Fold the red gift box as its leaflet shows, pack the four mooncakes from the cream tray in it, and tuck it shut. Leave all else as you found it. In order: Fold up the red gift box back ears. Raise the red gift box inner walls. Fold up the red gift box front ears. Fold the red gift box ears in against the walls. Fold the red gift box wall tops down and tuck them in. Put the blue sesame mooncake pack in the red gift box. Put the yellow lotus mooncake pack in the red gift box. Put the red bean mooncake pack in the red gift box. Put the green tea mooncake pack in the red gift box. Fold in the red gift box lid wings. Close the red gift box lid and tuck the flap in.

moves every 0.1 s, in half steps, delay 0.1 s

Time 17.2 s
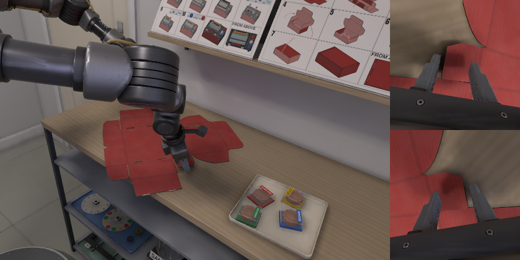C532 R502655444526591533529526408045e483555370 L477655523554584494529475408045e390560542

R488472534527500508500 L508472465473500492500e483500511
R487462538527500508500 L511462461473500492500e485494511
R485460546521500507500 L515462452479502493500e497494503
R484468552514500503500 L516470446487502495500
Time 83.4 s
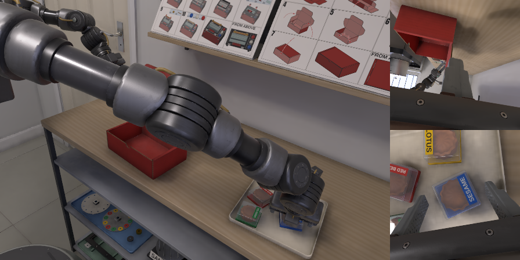C532 R574654392523584549590500457088e499562356 L439621511558564450566500575000e337569549

R500500500
hold
hold
hold
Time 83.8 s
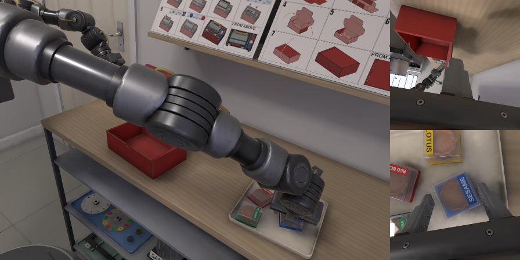C532 R574654392523584549590500457062e499562356 L439622511558564450566500575000e337569549

hold
hold
hold
R493466486
R482434473
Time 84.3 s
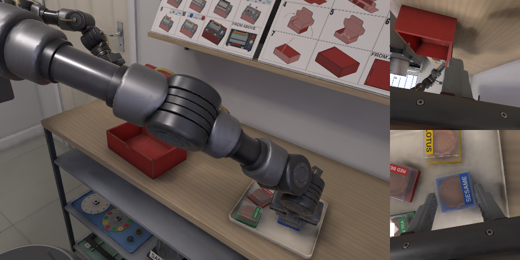C532 R574654392523584549590500457058e499562356 L439622511558564450566500575000e337569549

R451428481500502500500
R418442508500504500500
R397458538500506500500
R392470559500506500500
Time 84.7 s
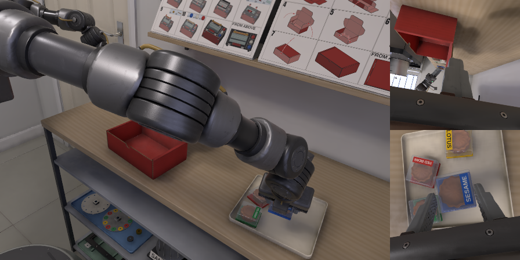C532 R562640390525584548589500455058e496547339 L439621511558564450566500575000e337569549

R390476569500506502500
R392478570500506502500
R390478567500506502500
R390478567500506502500
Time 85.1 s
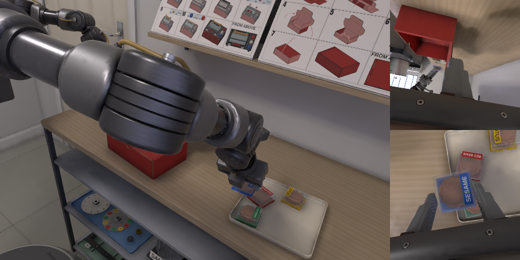C532 R539635404527585546587499450058e490544328 L439622511558564449566500575000e337569549

R392480568502508502500
R391482571502508502500e520494531
R397484575500506502500
R402486580500506500500
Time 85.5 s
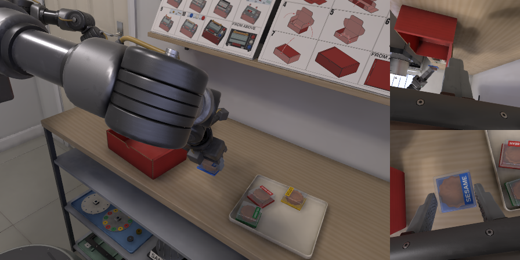C532 R516631418529585545584500445058e491543330 L439621511558564450566500575000e337569549

R402496586500506502500
R409500592500506502500e549496634
R412502597500506502500
R414504597498508502500
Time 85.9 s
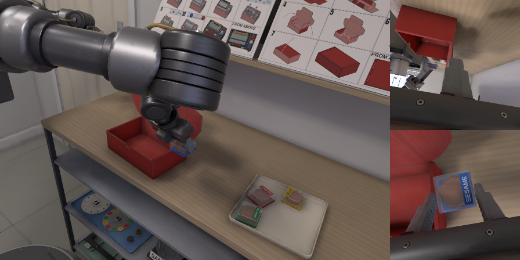C532 R496630436531585543581500442058e500542351 L439622511558564450566500575000e337569549

R412504597498508502500
R412502597500508500500e489482719
R413502595500508500500e459480716
R415502593500508502500e442480700
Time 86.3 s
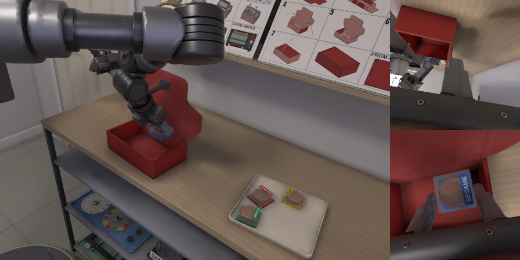C532 R478631456533585541578500437058e503540393 L439621511558564450566500575000e337569549

R427504578500506502500
R446502557500504500500
R471500530
hold
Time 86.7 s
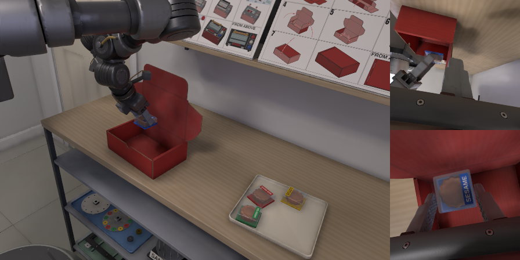C532 R465632471534586539576500435058e491538426 L439622511558564449566500575000e337569549

hold
hold
R506532508
R509564512
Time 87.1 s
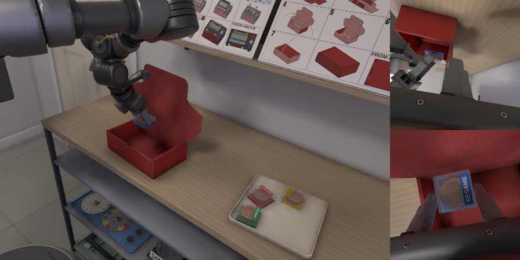C532 R464632472534586539576500435058e489538428 L439621511558564450566500575000e337569549

R510584510
R509584506e501566486
R504574501
R500554500500500500500
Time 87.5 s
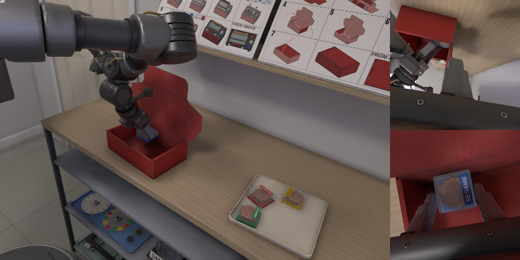C532 R466649474534586539576500434058e490551426 L439622511558564450566500575000e337569549

R498528500
hold
hold
R500502498500500500512
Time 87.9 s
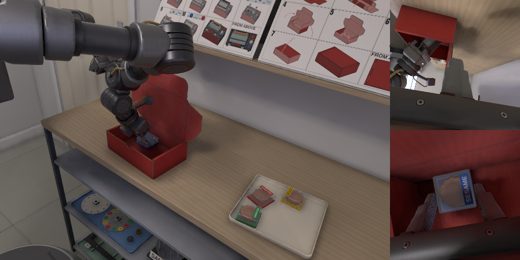C532 R466654474534586539575500434058e490557425 L439621511558564450566500575000e337569549

hold
hold
hold
R500494500
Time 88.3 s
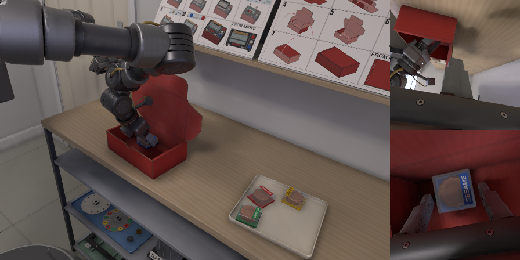C532 R466655474534586539575500434070e490557424 L439622511558564450566500575000e337569549

R497470497
R493444494
R490422491
R493414486e500426516
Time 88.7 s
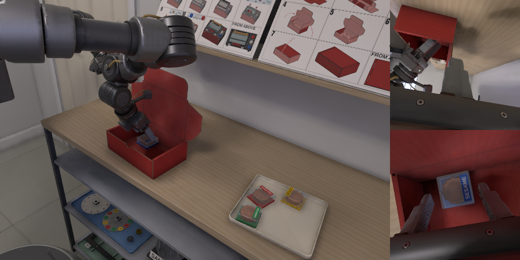C532 R465647473534586539575500434070e490553425 L439622511558564450566500575000e337569549

R512428476
R536446461500500500505
R562472436
R581490414
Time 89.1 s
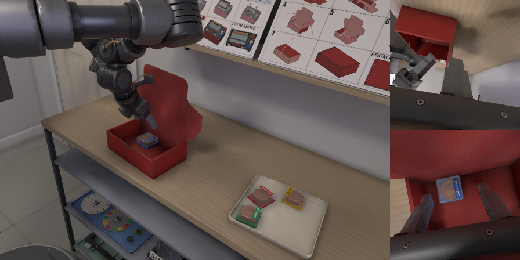C532 R469633467534586539576500435072e493540422 L439622511558564449566500575000e337569549

R586498403500498500500
R586498401e533512294
R584496402502496498500e507508292
R586496403
